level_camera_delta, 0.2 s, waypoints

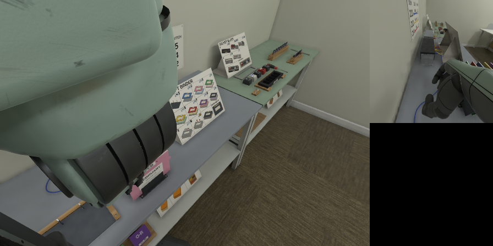R -471 578 616, -30 88 37, 88 10 47, 21, tips 22 29 129, 23 84 131, 8 53 89, -13 49 79. Base. Camera 1552, 0 67 74, 100 0 0

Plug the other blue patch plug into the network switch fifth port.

R501500501500500500499t500499500m500500500r500500500 B476500500
